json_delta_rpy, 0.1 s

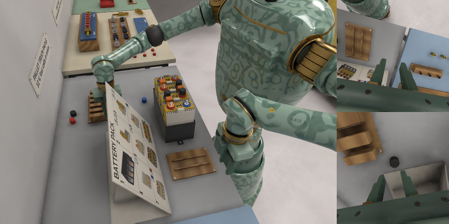R 593 -191 75, 4 21 -98, -98 18 0, 36. L 364 301 216, 0 0 -100, 17 99 0, 32. Base. Camera 675 588 772, -30 -67 -68, -91 40 1

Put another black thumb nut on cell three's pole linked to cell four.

{"right": {"position": {"x": -0.4, "y": 0.0, "z": -1.5}}}
